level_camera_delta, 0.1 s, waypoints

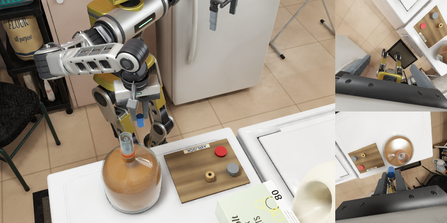R -84 735 641, 1 100 0, -98 1 -21, 21. L 180 692 1034, 0 100 0, -63 0 -78, 110. Camera 1085, -1 75 66, 100 1 0

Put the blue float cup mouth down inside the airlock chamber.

R463490475500502500496 L500500499500499500500
